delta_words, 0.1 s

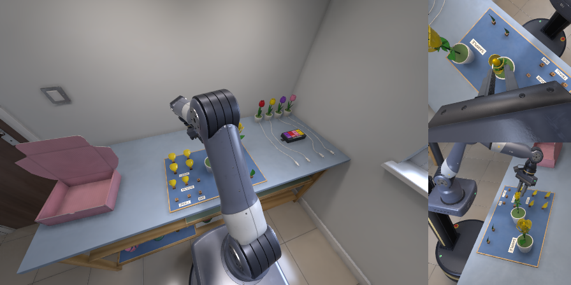R -34 513 519, 50 85 -13, -22 -2 -98, 21. Base. Camera 751, 0 70 71, 100 0 0

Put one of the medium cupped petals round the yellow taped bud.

R down 2 tipaway 0 open 19 B500500500
